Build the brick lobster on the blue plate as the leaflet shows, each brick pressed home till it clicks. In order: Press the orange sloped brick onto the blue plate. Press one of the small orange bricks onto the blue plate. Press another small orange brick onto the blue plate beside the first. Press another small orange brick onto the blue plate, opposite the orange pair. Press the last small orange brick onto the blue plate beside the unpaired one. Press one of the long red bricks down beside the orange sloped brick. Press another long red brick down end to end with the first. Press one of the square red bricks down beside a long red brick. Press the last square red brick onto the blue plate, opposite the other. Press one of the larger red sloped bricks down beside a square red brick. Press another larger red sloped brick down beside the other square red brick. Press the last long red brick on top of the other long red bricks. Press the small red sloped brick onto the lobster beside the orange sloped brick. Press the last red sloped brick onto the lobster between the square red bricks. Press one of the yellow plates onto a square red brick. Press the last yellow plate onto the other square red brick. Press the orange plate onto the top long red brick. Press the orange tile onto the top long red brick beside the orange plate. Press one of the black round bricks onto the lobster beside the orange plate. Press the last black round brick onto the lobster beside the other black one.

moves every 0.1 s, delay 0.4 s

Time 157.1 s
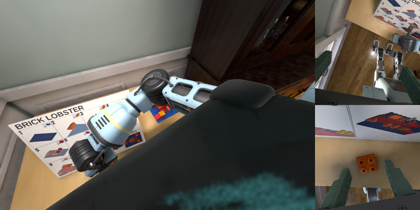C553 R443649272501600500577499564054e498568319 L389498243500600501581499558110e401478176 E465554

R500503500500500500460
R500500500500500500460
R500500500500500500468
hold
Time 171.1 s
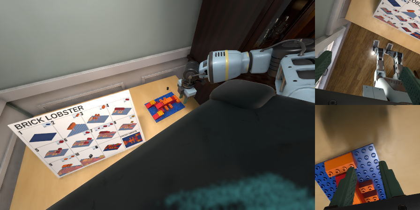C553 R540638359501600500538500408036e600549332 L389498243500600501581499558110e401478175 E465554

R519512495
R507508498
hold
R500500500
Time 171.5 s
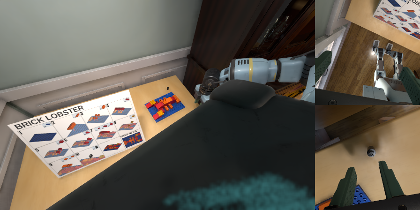C553 R562643353500600500524500403036e616547319 L389498243500600501581499558110e401478176 E465554

hold
hold
hold
hold
R499500501
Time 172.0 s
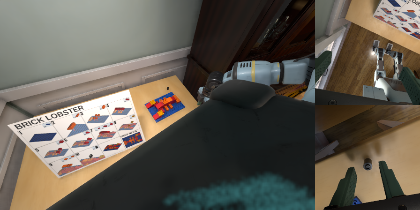C553 R565646352501600499524499403036e618547317 L389498243500600501581499558110e401478176 E465554

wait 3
R499504499500501500493
R498509498
R499511498
R500510499
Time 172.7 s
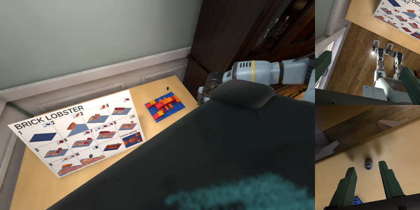C553 R565646352501600499524499403036e618547317 L389498243500600501581499558110e401478175 E465554

R500507500
R500503500501500500470
hold
hold
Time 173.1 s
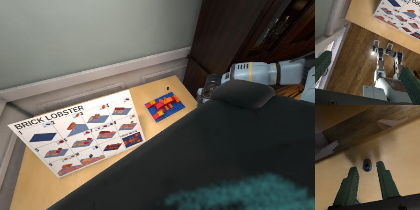C553 R565649352501600499523499403029e617548319 L389498243500600501581499558110e401478175 E465554

hold
R500498500
R498491500
R494483501499499499500
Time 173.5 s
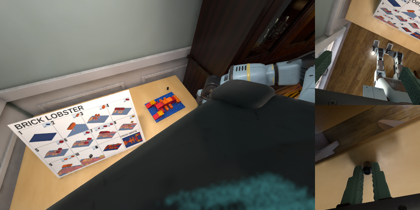C553 R565651352501600500523500403014e616548319 L389498243500600501581499558110e401478175 E465554

R479478502498496497500
R462478502497494496500e478499523
R450482504497492494500e463501534
R446485505497491493500
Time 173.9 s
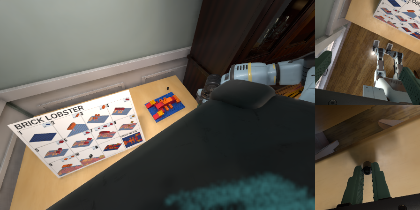C553 R564648352501600500523500403014e616548319 L389498243500600501581499558110e401478175 E465554

R444488503496491493500
R444487504497492494500
R444487504497492494500
R445488504498491493500
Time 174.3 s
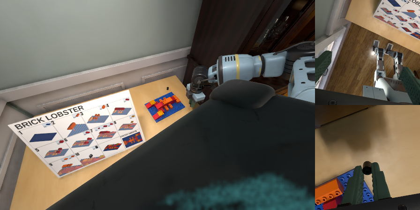C553 R547639353508600497532494406014e608548327 L389498243500600501581499558110e401478176 E465554

R446490504498491494500
R451495504498493495500e442500512
R467505503499496497500
R485513502500498499500
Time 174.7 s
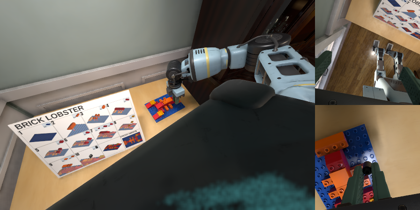C553 R522634355519598494543486411014e584549341 L389498243500600501581499558110e401478176 E465554

R497511500
R500504500500500500500
R500501500
hold
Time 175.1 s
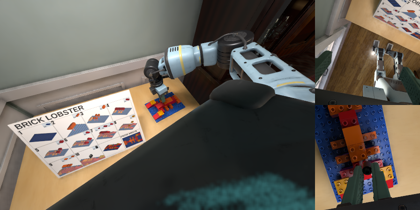C553 R505634356526596493550481415014e561550346 L389498243500600501581499558110e401478176 E465554

R500501500
R500504501
R500507502
R500508501
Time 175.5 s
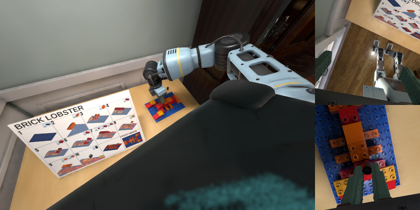C553 R505636356526596493550481415014e559551346 L389497243500600501581499558110e401478175 E465554

R500508500
R502505501
R503502502
R504502500
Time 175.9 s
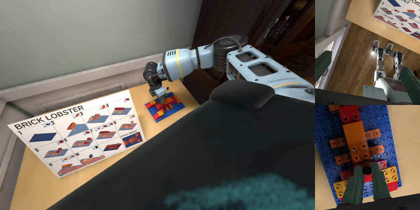C553 R505638357526596493550481416014e559552346 L389497243500600501581499558110e401478175 E465554

R505502498
R505503498502500506500
R504504498504500514500
R504507499504500517500
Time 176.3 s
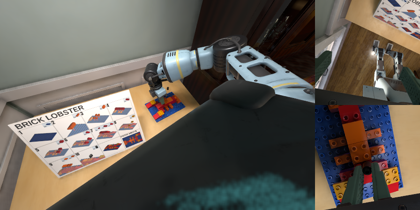C553 R505639357526596493550481416014e559553346 L389498243500600501581499558110e401478176 E465554

R503510499503500516500
R503510499502500509500
hold
R502506499
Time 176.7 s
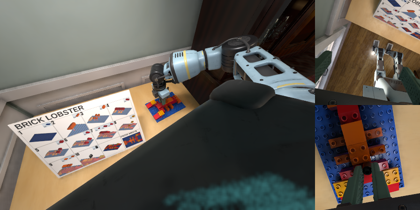C553 R506639357513599498552491415014e566553345 L389498243500600501581499558110e401478176 E465554

R502503499499500500500
hold
hold
hold
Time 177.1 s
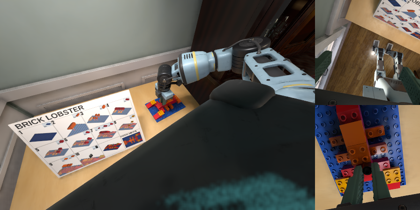C553 R507640357501600500553500415014e575553343 L389498243500600501581499558110e401478176 E465554

hold
R501502499500500500512
hold
R501502500
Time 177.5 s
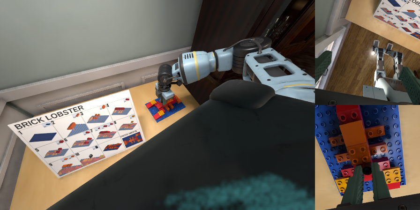C553 R507640356501600500553500415014e575553343 L389497243500600501581499558110e401478176 E465554

hold
R500499500
R500491500
R501483503499500500511
R505479515499503500500
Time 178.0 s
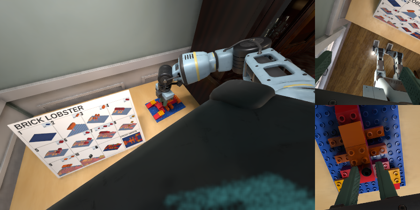C553 R507640356501600500553500415026e576553343 L389497243500600501581499558110e401478175 E465554

R508481530500507499500
R511494542500510499500
R512510549500511500500e491502502
R513518552500512500500
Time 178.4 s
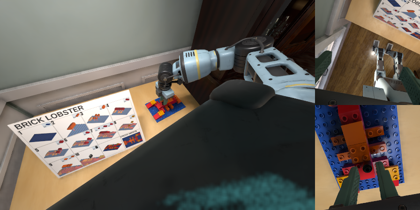C553 R507636357501600500553499415034e577552343 L389497243500600501581499558110e401478175 E465554

R514519553501512500500
R514519550501511500500
R512517547501510500500
R508516533500506500500
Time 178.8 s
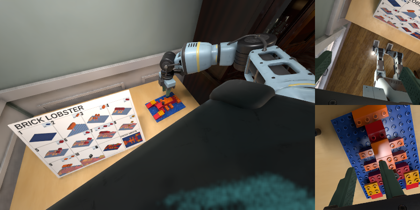C553 R511634373501600499541499409037e576551343 L389498243500600501581499558110e401478176 E465554

R505516517500502500500
R502510507
hold
hold
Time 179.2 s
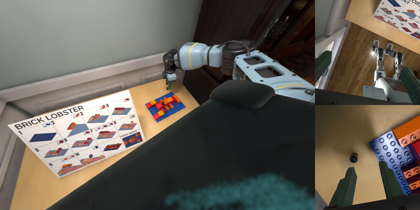C553 R517642395501600499525499403037e565557344 L389498243500600501581499558110e401478175 E465554

hold
R499505499500500500492
R498510499
R498512499
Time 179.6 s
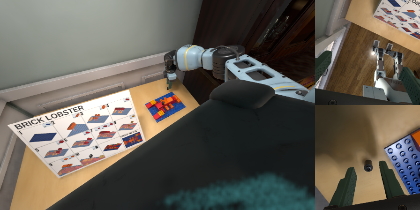C553 R518646400501600499523499403037e560560344 L389498243500600501581499558110e401478176 E465554

R499510500
R500507500
R500503500501500500471
hold
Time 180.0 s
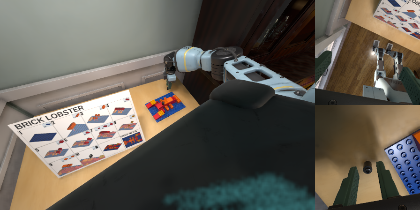C553 R518649400501600499523499403029e559562344 L389498243500600501581499558110e401478175 E465554

R500500500500500500500
hold
R500499500
R499491497500497500500
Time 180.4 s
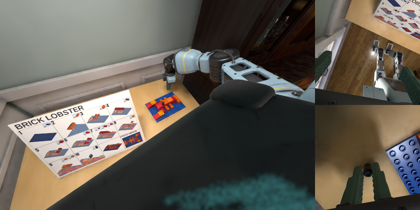C553 R518651400501600500523500403015e558563344 L389498243500600501581499558110e401478175 E465554

R497482494499491501500
R495483487497481501500
R492488480496472501500
R490492478496468501500
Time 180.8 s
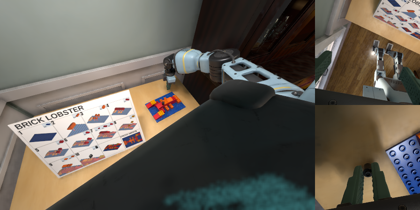C553 R518650400501600500524499403014e558563344 L389498243500600501581499558110e401478175 E465554

R490492478495467501500
R491493478495467500500
R492493477495467500500e499493501
R492493478495467499500
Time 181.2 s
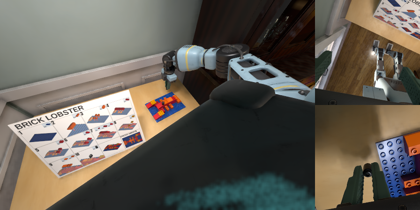C553 R515644393500600496553496416014e563559344 L389498243500600501581499558110e401478176 E465554

R492493478495467498500
R492493478495467497500
R492492478496467497500
R492493479497468497500
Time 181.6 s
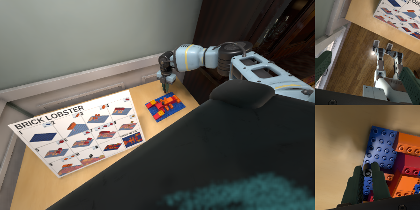C553 R510641382505599488590491458014e564556345 L389498243500600501581499558110e401478176 E465554

R493494479497467497500
R493493479497467496500
R492493480498469495500
R491493480498478496500
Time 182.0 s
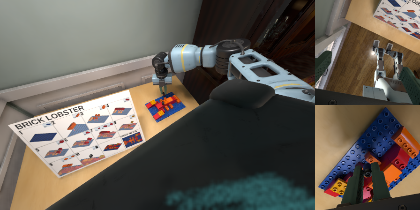C553 R507638374514598487599486501014e562555345 L389498243500600501581499558110e401478176 E465554

R492493481499487498500
R496496489e498494501
R499499496500498500500
hold
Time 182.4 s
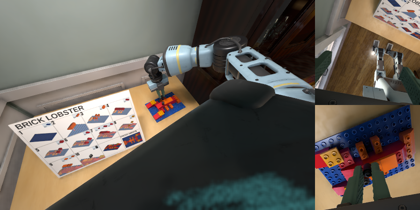C553 R503635364526596493585481549014e558553346 L389498243500600501581499558110e401478176 E465554

hold
R500510501499501500500
R501519501
R501517501
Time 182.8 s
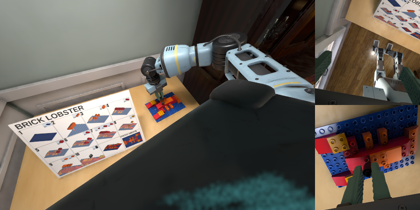C553 R503633361527596494582481553014e557551346 L389498243500600501581499558110e401478176 E465554

R500510501
R501504501
R503502501
R504502500
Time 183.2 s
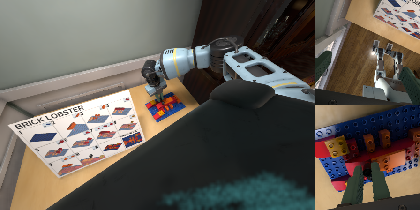C553 R503638361527596493583481553014e556553346 L389498243500600501581499558110e401478176 E465554

R505502498500500501500
R505503498502500507500
R504504499504500513500
R503507499504500517500
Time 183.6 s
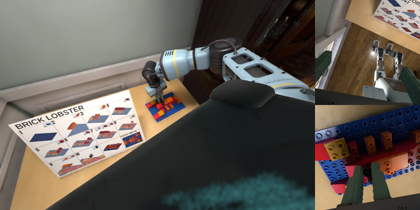C553 R503639361526596493583481553014e556554346 L389498243500600501581499558110e401478176 E465554

R503510499504500516500
R502511500502500509500
R502510500
R501506500
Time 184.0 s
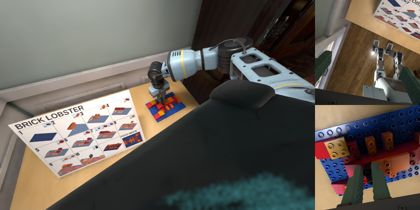C553 R504640361513599497584491553014e563554345 L389498243500600501581499558110e401478176 E465554

R501503500
hold
hold
hold
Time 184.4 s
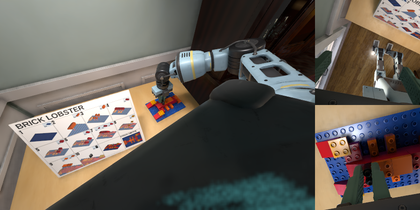C553 R505640361501600499585499553014e573554344 L389498243500600501581499558110e401478176 E465554

hold
R501503500500501500512
hold
R501502500500500500500
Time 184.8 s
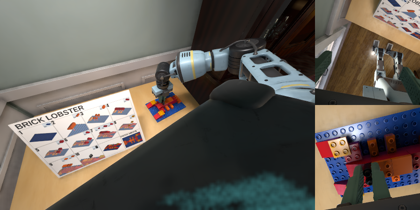C553 R505640361501600499585499553014e573554344 L389498243500600501581499558110e401478176 E465554

R500500500
R500498500
R500490499
R503480497500500500540
R512470489500500501540
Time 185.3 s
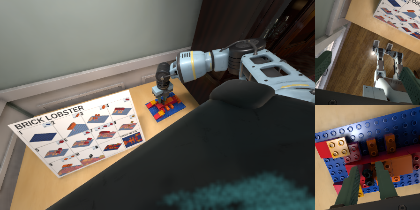C553 R505641361501600499585499552026e573554344 L389498243500600501581499558110e401478176 E465554

R523463479501500501540
R530461473501500500540
R531465471500500500500e538484485
R524474476e531489486
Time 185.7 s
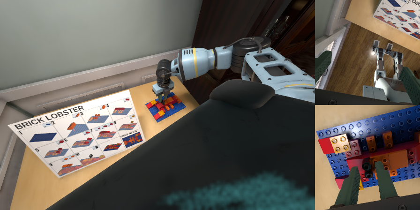C553 R506635359501600499585500552033e575553343 L389498243500600501581499558110e401478175 E465554

R516484484e519494490
R508492492
hold
hold
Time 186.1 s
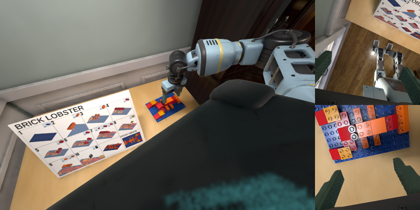C553 R518619348500600500585500552080e591545338 L389498243500600501581499558110e401478176 E465554

hold
hold
hold
hold
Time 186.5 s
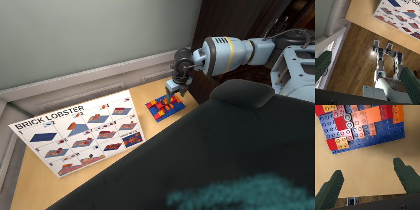C553 R521616345500600500585500552080e596544335 L389498243500600501581499558110e401478176 E465554

hold
hold
hold
hold
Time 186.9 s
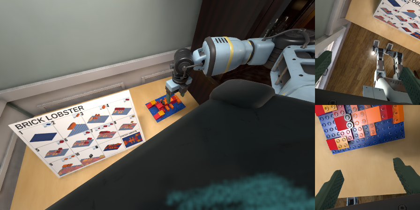C553 R521616345500600500585500552080e596544336 L389498243500600501581499558110e401478176 E465554

hold
hold
hold
hold
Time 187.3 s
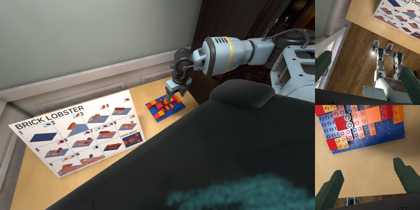C553 R521616345500600500585500552080e596544336 L389498243500600501581499558110e401478176 E465554

done
